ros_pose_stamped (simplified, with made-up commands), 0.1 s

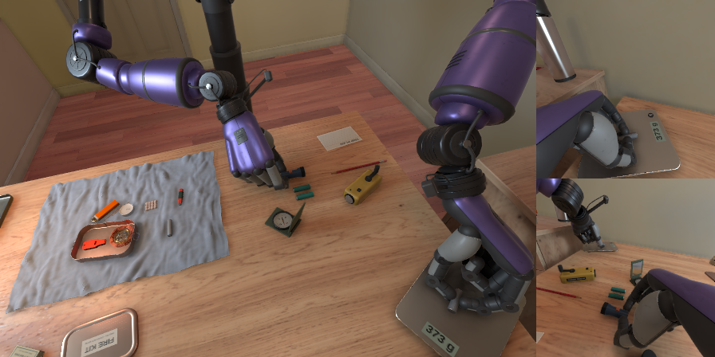R 497 379 6, -18 42 -89, 92 40 0, 6, tips 30 59 195, 31 103 198, 11 79 109, -18 75 98, -39 73 89. L 757 833 23, 46 -14 -87, -29 -96 0, 0, tips 29 -64 196, 31 -97 198, 12 -78 110, -18 -75 98, -39 -73 89. Camera 1036 549 672, -60 -25 -76, -30 95 -7
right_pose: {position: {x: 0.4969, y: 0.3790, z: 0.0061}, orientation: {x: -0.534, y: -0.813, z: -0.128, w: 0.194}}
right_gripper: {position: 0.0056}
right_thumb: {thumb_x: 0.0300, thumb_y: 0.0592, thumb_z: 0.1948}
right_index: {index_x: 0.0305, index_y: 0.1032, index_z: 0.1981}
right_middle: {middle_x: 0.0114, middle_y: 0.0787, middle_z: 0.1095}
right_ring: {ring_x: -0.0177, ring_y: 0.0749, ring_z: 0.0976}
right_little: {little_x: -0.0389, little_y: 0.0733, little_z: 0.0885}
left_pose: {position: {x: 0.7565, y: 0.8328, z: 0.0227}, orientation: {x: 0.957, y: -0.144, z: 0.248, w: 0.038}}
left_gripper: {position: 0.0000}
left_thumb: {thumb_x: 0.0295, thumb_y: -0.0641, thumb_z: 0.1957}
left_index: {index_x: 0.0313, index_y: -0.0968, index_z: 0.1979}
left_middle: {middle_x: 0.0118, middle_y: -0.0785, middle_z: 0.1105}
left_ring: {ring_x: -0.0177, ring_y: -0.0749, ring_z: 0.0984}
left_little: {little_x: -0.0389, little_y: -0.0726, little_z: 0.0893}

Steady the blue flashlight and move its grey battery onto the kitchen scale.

right_pose: {position: {x: 0.4971, y: 0.3791, z: 0.0059}, orientation: {x: -0.534, y: -0.813, z: -0.128, w: 0.194}}
right_gripper: {position: 0.0000}
right_thumb: {thumb_x: 0.0305, thumb_y: 0.0617, thumb_z: 0.1943}
right_index: {index_x: 0.0310, index_y: 0.1002, index_z: 0.1971}
right_middle: {middle_x: 0.0114, middle_y: 0.0787, middle_z: 0.1094}
right_ring: {ring_x: -0.0183, ring_y: 0.0749, ring_z: 0.0975}
right_little: {little_x: -0.0382, little_y: 0.0733, little_z: 0.0887}
left_pose: {position: {x: 0.7563, y: 0.8327, z: 0.0207}, orientation: {x: 0.957, y: -0.145, z: 0.247, w: 0.039}}
left_gripper: {position: 0.0001}
left_thumb: {thumb_x: 0.0295, thumb_y: -0.0666, thumb_z: 0.1947}
left_index: {index_x: 0.0318, index_y: -0.0943, index_z: 0.1969}
left_middle: {middle_x: 0.0117, middle_y: -0.0785, middle_z: 0.1099}
left_ring: {ring_x: -0.0182, ring_y: -0.0752, ring_z: 0.0979}
left_little: {little_x: -0.0382, little_y: -0.0726, little_z: 0.0894}
